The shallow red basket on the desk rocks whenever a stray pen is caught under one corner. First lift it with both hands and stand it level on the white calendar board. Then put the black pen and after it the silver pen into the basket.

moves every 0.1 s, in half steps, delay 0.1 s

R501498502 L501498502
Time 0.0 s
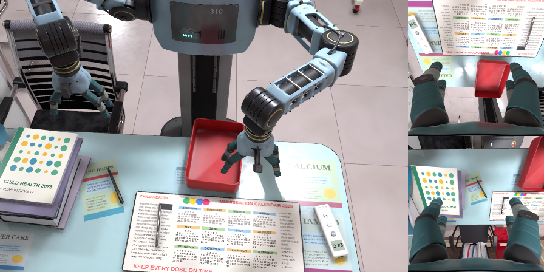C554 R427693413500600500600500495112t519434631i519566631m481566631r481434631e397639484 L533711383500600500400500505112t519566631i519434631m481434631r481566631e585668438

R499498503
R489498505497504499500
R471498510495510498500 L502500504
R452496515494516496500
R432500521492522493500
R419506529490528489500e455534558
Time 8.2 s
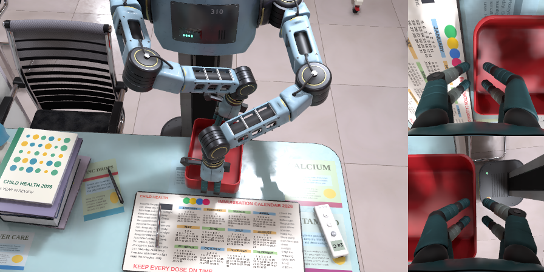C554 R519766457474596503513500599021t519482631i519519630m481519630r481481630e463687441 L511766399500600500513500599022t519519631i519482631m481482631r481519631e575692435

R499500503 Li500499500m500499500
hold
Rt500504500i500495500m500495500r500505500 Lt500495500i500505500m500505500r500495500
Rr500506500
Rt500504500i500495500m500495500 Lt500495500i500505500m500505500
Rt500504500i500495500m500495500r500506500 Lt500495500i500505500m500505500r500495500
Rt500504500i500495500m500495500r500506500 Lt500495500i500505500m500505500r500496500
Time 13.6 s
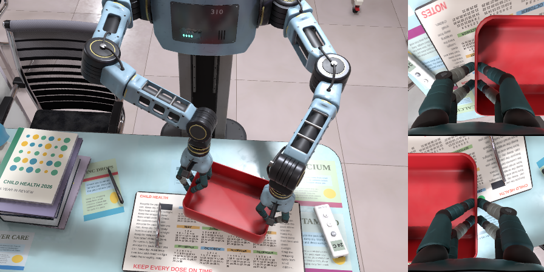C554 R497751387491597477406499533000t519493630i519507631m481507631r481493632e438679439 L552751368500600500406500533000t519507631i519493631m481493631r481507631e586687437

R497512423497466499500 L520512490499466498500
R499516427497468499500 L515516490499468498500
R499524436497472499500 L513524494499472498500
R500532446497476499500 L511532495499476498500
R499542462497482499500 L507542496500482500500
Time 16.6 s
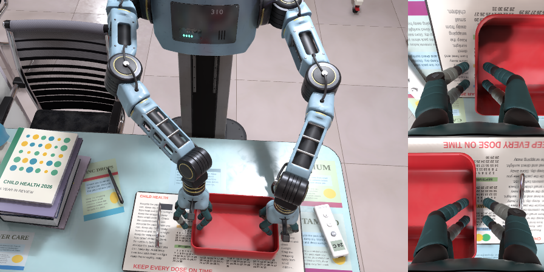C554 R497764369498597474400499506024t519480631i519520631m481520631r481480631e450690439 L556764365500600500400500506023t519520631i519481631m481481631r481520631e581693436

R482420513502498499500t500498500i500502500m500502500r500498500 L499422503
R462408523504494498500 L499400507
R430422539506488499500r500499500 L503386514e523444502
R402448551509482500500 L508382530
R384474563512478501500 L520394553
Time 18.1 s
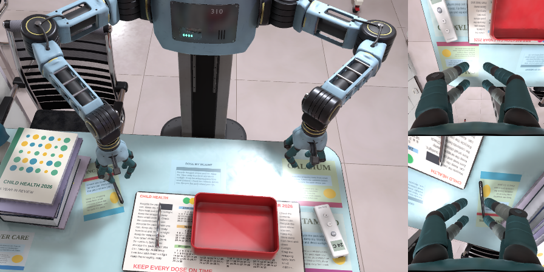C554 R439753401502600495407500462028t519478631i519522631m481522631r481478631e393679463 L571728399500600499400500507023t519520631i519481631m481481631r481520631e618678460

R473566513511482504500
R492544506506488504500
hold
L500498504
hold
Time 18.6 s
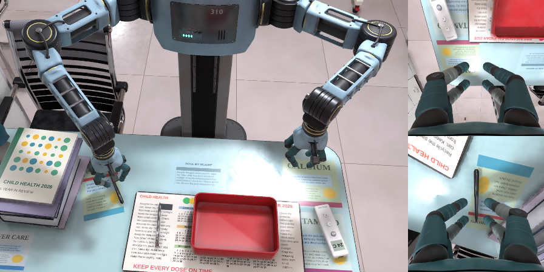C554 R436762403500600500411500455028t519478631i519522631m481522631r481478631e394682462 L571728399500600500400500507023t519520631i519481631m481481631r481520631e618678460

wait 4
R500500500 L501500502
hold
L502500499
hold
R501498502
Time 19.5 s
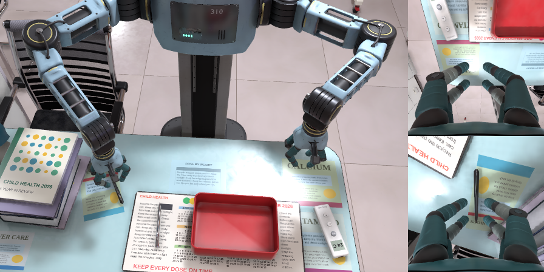C554 R436762402500600500411500455028t519478631i519522631m481522631r481478631e394683462 L572728399500600500400500507023t519520631i519481631m481481631r481520631e618678460

hold
hold
R500514500
R500532500
R498548501
R498552501
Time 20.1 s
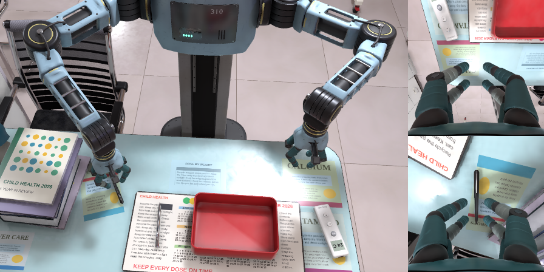C554 R436765402500600501411500455028t519478631i519522631m481522631r481478631e395684461 L572728399500600500400500507023t519520631i519481631m481481631r481520631e618678460

R501544502
R501532502
R501518502
R499508503
hold
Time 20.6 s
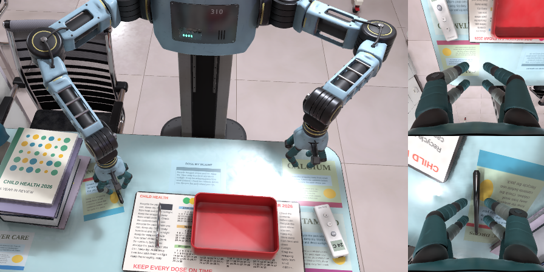C554 R436773402500600501411500455028t519478631i519522631m481522631r481478631e396687460 L572728399500600500400500507023t519520631i519481631m481481631r481520631e618678460

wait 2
R501502502
R501504502
hold
L499500503
hold
R498504501t500499500
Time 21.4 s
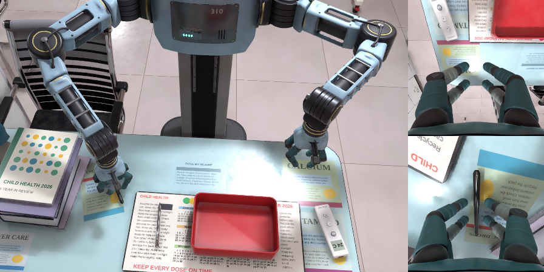C554 R436773402500600500411500455028t519478631i519522631m481522631r481478631e396687460 L572728399500600500400500507023t519520631i519481631m481481631r481520631e618678460

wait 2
Rt500504500i500495500m500495500r500505500
hold
Rt500505500m500495500r500505500
Rt500504500i500495500m500495500r500505500
Rt500504500i500496500m500495500r500505500
R499504503t500504500i500496500m500495500r500505500
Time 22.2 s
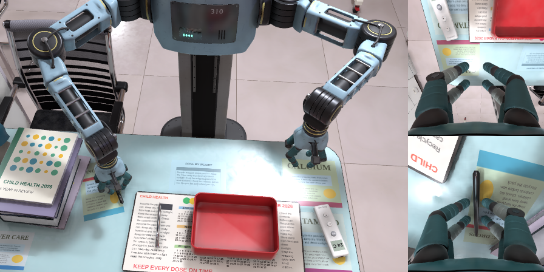C554 R436773402500600500411500455018t519483631i519517631m481517631r481483631e396687460 L572728399500600500400500507023t519520631i519481631m481481631r481520631e618678460

Rt500504500i500496500m500495500r500505500
Rt500504500i500496500m500495500r500505500
Rt500504500i500496500m500495500r500505500
Rt500504500i500496500m500501500r500499500
Rt500502499i500496498m500495498r500505498
Rt500505497i500490495m500489495r500511495
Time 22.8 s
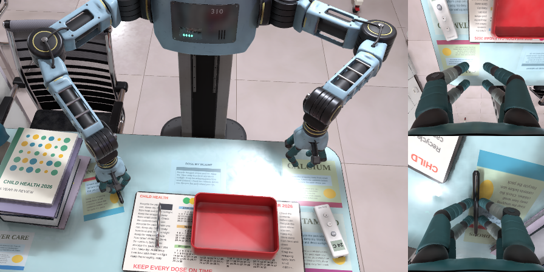C554 R436773402500600500411500455007t519489631i519512631m481512631r481488631e396687460 L572728399500600500400500507023t519520631i519481631m481481631r481520631e618678460

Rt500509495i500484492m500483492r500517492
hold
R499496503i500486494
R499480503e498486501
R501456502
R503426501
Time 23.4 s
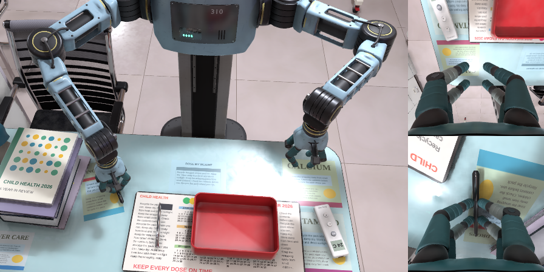C554 R436771402500600500411500455005t519490630i519511630m481510630r481489630e395686460 L571728399500600500400500507023t519520631i519481631m481481631r481520631e618678460

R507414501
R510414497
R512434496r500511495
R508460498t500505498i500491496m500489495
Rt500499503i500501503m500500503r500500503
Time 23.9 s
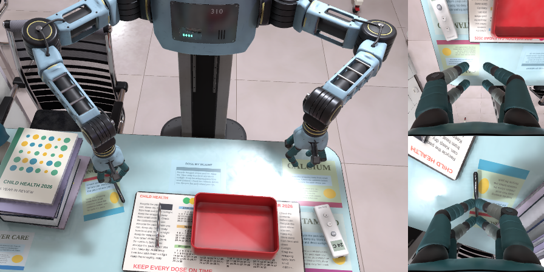C554 R437756401500600500411500455000t519493628i519505628m481506629r481494629e394680462 L572728399500600500400500507023t519520631i519481631m481481631r481520631e618678460

hold
Rt500500502i500500502m500499502r500501502
Rt500500501i500502501m500502500r500498500
R496510504t500486500i500515500m500515499r500485499
R490522507500498500500
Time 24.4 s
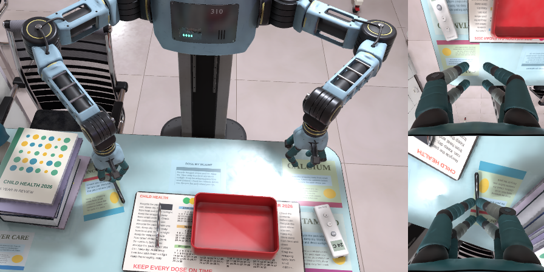C554 R437755401500600500411500455000t519492631i519508631m481508632r481492632e394680462 L571728399500600500400500507023t519520631i519481631m481481631r481520631e618678460

R490534507500496500500
R493540504499494498500
R497532504r500498500
R499518503
R499506503
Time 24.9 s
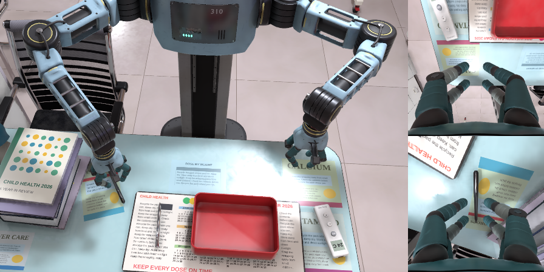C554 R436762402500600500412500452028t519478631i519522631m481522631r481478631e394683462 L571728399500600500400500507023t519520631i519481631m481481631r481520631e618678460

hold
R499500503
hold
R499504503
R499518503
R499534503
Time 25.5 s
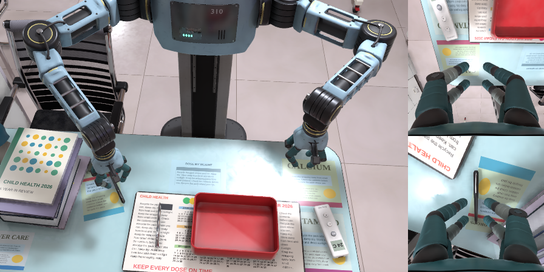C554 R436763402500600500412500452028t519478631i519522631m481522631r481478631e394683462 L572728399500600500400500507023t519520631i519481631m481481631r481520631e618678460

R499546503498502501500
R499548503
R500542504
R499530503
R499516503500500500500
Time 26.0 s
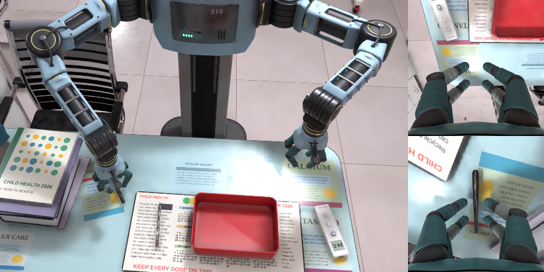C554 R436772402500600500412500453028t519478631i519522631m481522631r481478631e396687460 L572728399500600500400500507023t519520631i519481631m481481631r481520631e618678460

hold
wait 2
Rt500505500i500495500m500495500r500505500
hold
Rt500505500i500495500
Rt500505500i500495500m500495500r500505500
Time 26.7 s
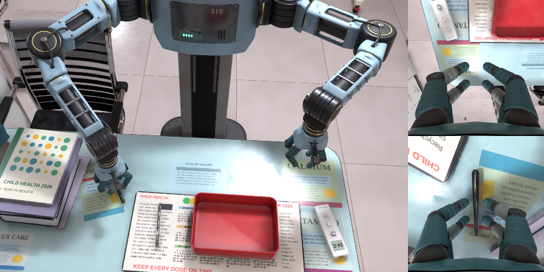C554 R436773402500600500412500453020t519482631i519518631m481518631r481482631e396687460 L572728399500600500400500507023t519520631i519481631m481481631r481520631e618678460

Rt500505500i500495500m500495500r500505500
Rt500505500i500495500
Rt500505500i500495500m500495500r500505500
Rt500505500i500495500m500495500r500505500
Rt500501500i500499500
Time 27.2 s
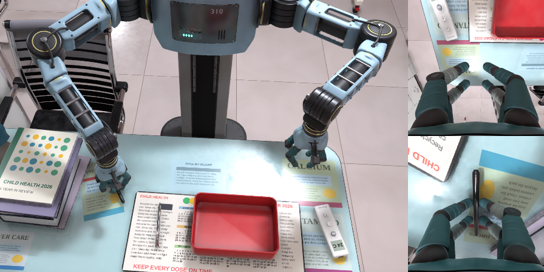C554 R436773402500600500412500453008t519489631i519513631m481512631r481488631e396687460 L572728399500600500400500507023t519520631i519481631m481481631r481520631e618678460

Rt500502499i500496499m500498499r500502499
Rt500506497i500490496m500492496r500508496
Rt500510495i500484493m500486493r500514493
R501496502t500511495i500483492m500484493r500516493
R501482502m500485493r500515493
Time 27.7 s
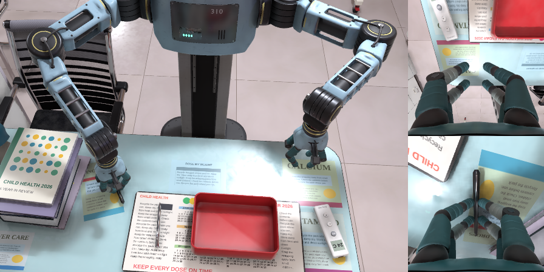C554 R436773402500600500412500453005t519490631i519511631m481511631r481489630e396687460 L572728399500600500400500507023t519520631i519481631m481481631r481520631e618678460

R501462502
R501436502
R504420500
R508416498
R512428496
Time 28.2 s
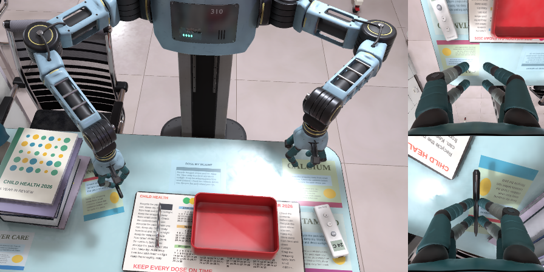C554 R437761402500600500412500453005t519490631i519511631m481511631r481490630e394683462 L571728399500600500400500507023t519520631i519481631m481481631r481520631e618678460

R508454498
hold
R503492501
hold
hold
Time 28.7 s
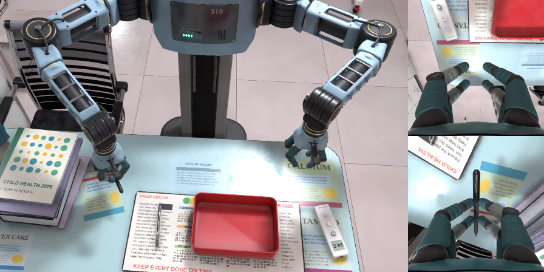C554 R438755402500600500412500453005t519490631i519511631m481511631r481490630e394681462 L571728399500600500400500507023t519520631i519481631m481481631r481520631e618678460

R519494493503508496500e513496487
R539488485504518491500e527492473
R569480472506526486500
R591474463507532483500
R609472459505538479500
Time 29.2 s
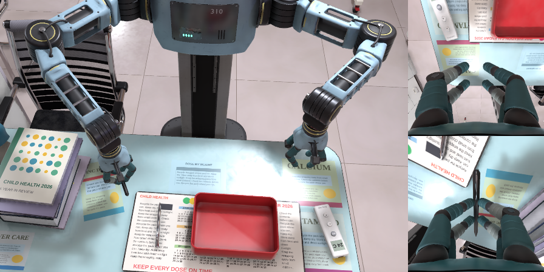C554 R447752397507600503407507465005t519490631i519511631m481511631r481490630e400680456 L571728399500600500400500507023t519520631i519481631m481481631r481520631e618678460

R619476456506542477500
R623484454504544473500
R624492454502546472500
R624496454501548470500
R624498454498550470500
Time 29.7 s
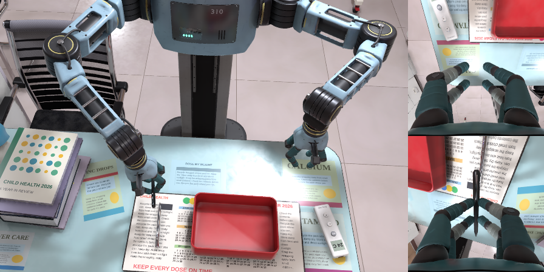C554 R470749388523597502403523492005t519490631i519511631m481511631r481490630e411682448 L572728399500600500400500507023t519520631i519481631m481481631r481520631e618678460

R624500454496550470500
R624500454495550471500
R625500455493548472500
R625500455491546473500
R627500454489544474500
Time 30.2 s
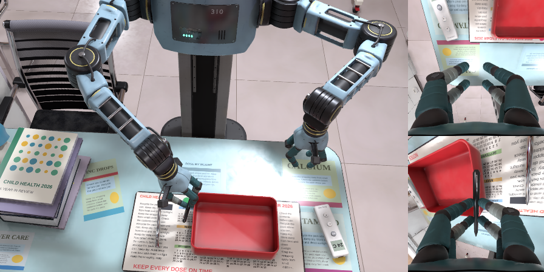C554 R500749376542590488414544527005t519490631i519511631m481511631r481490630e428687441 L572728399500600500400500507023t519520631i519481631m481481631r481520631e618678460

R623504456488540477500
R612526460488534481500
R591556468489530483500
R559582479
R529594490
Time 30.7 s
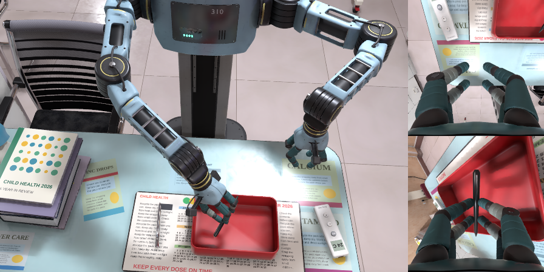C554 R522757367548583472429556543005t519490631i519511631m481511631r481490630e446694440 L572728399500600500400500507023t519520631i519481631m481481631r481520631e618678460

R508582498
R499562503496502500500
R497536504
hold
hold
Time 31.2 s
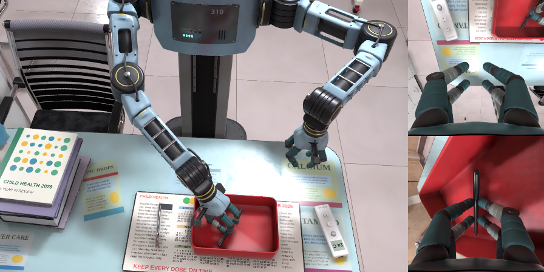C554 R523769367549582470430557543005t519490631i519511631m481511631r481490630e451701442 L572728399500600500400500507023t519520631i519481631m481481631r481520631e618678460

hold
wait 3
R496496504
Ri500483492m500485493
hold
hold
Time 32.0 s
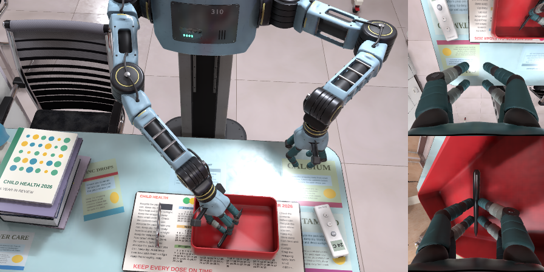C554 R523769367548582470430557543005t519490631i519511631m481511631r481490630e451701442 L572728399500600500400500507023t519520631i519481631m481481631r481520631e618678460

R497494504t500507497i500487494m500488495r500511495
R497492504t500502499i500495498m500496498r500504498
R496492502t500499500i500501500m500501500r500499500
R496494502t500497500i500503500m500503500r500497500
Rt500495500i500505500m500505500r500495500
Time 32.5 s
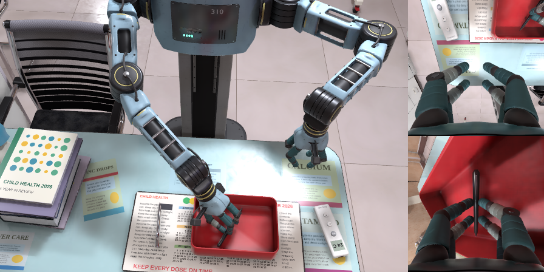C554 R523768367548582470430557543009t519488631i519513631m481513631r481488631e450700442 L572728399500600500400500507023t519520631i519481631m481481631r481520631e618678460

Rt500493500i500506500m500506500r500493500
Rt500495500i500504500r500495500
Rm500502500
Rm500501500
hold
R497486504t500496500i500504500m500504500r500496500
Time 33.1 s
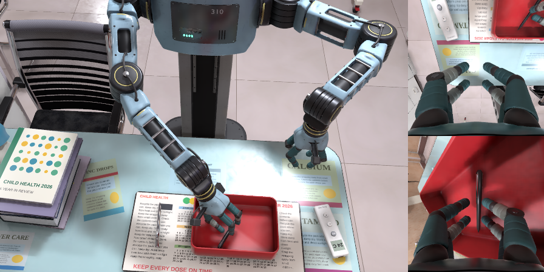C554 R523768367548582470430557543020t519482631i519518631m481518631r481482631e450700441 L572728399500600500400500507023t519520631i519481631m481481631r481520631e618678460

R497466504
R496436504
R489408505501498502500e471444487
R467400505505492506500e462438492
R433412509509486513500
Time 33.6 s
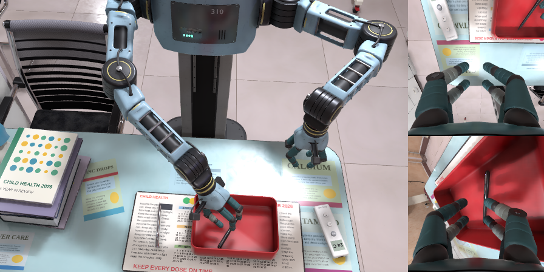C554 R521755367548583470429556543028t519478631i519522631m481522631r481478631e445692440 L572728399500600500400500507023t519520631i519481631m481481631r481520631e618677460

R401438512513478521500
R379466513514472529500
R369484514516468532500
R366492513516466537500
R364496514514464538500
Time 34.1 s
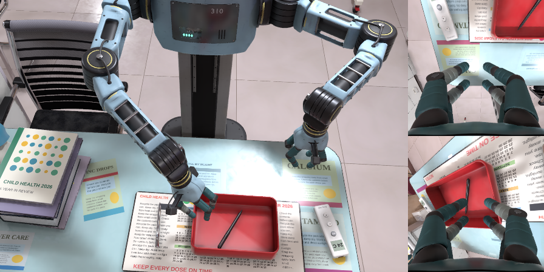C554 R497748369535593486413537532028t519478631i519522631m481522631r481478631e434685440 L572728399500600500400500507023t519520631i519481631m481481631r481520631e618677460

R364500514513462540500
R376518515511464539500
R397544513508466538500
R427560510506470535500
R459564507504472531500
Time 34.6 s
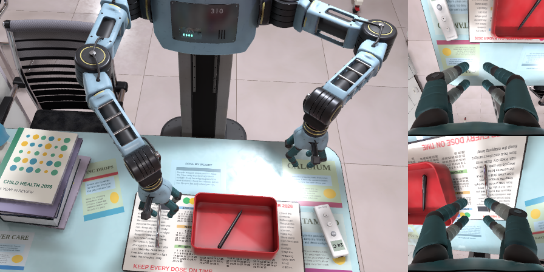C554 R473753372511599498401511511028t519478631i519522631m481522631r481478631e432685440 L572728399500600500400500507023t519520631i519481631m481481631r481520631e618677460

R485550505501480524500
R496530504501488515500
hold
hold
hold
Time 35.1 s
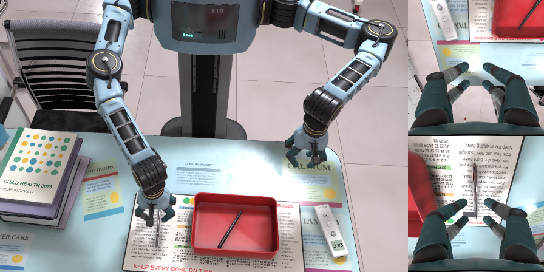C554 R471760372500600500400500502028t519478631i519522631m481522631r481478631e437687440 L572728399500600500400500507023t519520631i519481631m481481631r481520631e618677460

hold
hold
hold
R500500504
hold
hold
R499500503
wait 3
R498516505500498500500
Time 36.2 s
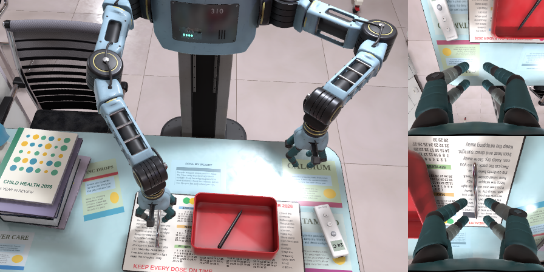C554 R471760372500600500400500502028t519478631i519522631m481522631r481478631e438688440 L572728399500600500400500507023t519520631i519481631m481481631r481520631e618677460

R498532505
R498548505500496500500
R498554505
R498548505
R500536504
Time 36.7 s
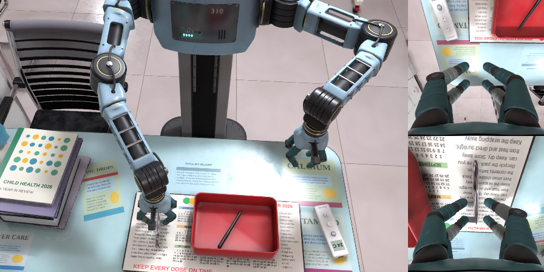C554 R471768373500600501400500500028t519478631i519522631m481522631r481478631e441693440 L572728399500600500400500507023t519520631i519481631m481481631r481520631e618677460

R497520504
hold
R497502504
hold
hold
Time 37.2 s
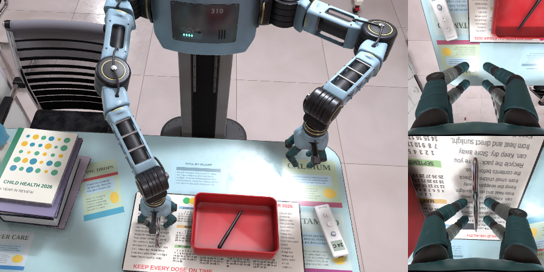C554 R471772373500600500400500500028t519478631i519522631m481522631r481478631e442694440 L572728399500600500400500507023t519520631i519481631m481481631r481520631e618677460

Rt500504500i500495500m500495500r500504500
hold
Rt500504500r500504500
Rt500504500i500494500m500495500r500504500
Rt500504500i500495500m500495500r500504500
Rt500504500i500495500r500504500
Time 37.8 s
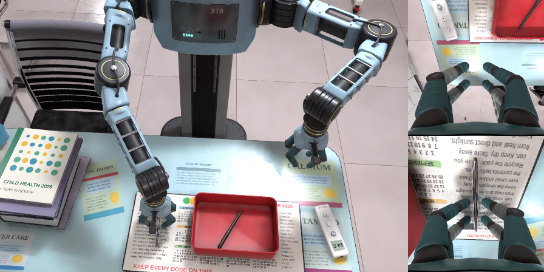C554 R471772373500600500400500500016t519484631i519516631m481515631r481483631e442694440 L572728399500600500400500507023t519520631i519481631m481481631r481520631e618677460

Rt500504500i500494500m500495500r500504500
Rt500504500i500494500m500495500r500504500
Rt500504500m500495500r500504500
Rt500500501i500499499m500498500r500504500
Rt500503499i500493497m500495498r500505498
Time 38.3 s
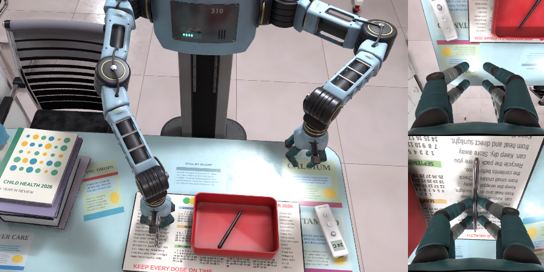C554 R471772373500600500400500500008t519488631i519512632m481511632r481487631e442694440 L572728399500600500400500507023t519520631i519481631m481481631r481520631e618677460

Rt500507496i500487494m500489494r500510495
Rt500510495i500482492m500484492r500515493
Ri500484492
R497492504i500484493
R499478503i500485493
R499456503
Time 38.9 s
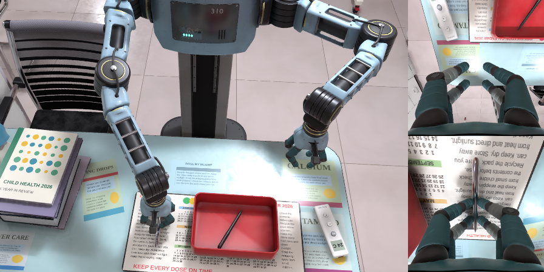C554 R472771373500600500400500500005t519489630i519510631m481509630r481488630e441694440 L572728399500600500400500507023t519520631i519481631m481481631r481520631e618677460

R499432503
R504420503
R510420502
R511438504500500500500
R508464503
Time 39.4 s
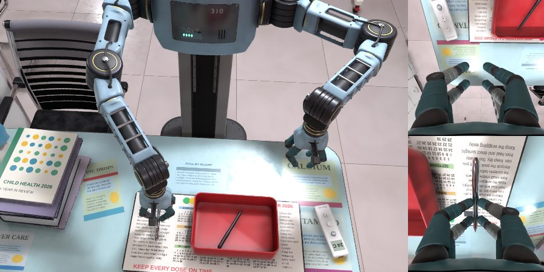C554 R473757373500600500400500500005t519489630i519510631m481509630r481488630e438686439 L572728399500600500400500507023t519520631i519481631m481481631r481520631e618677460

hold
hold
hold
R517488503500508491500
R539478503499518485500
R570470501497528477500
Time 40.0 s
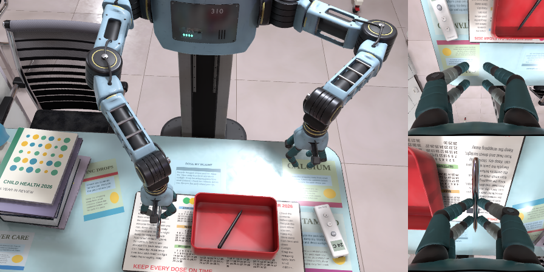C554 R475754372502600500400502502005t519489630i519510631m481509630r481488630e438685439 L572728399500600500400500507023t519520631i519481631m481481631r481520631e618677460

R594468500496536470500
R614476499494540465500
R625484500493544463500
R630492500491542464500
R630502500487542466500
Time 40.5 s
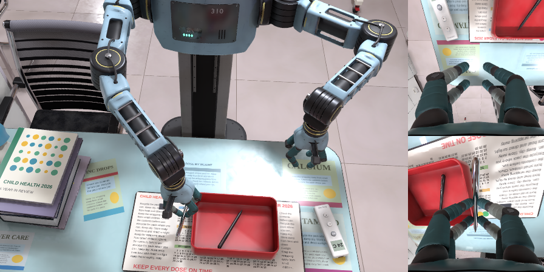C554 R497749371522597493407523528005t519489630i519510631m481509630r481488630e443686439 L572728399500600500400500507023t519520631i519481631m481481631r481520631e618677460

R616528500487536470500
R597558501487530475500
R562584503492520484500
R530594503
R508582503
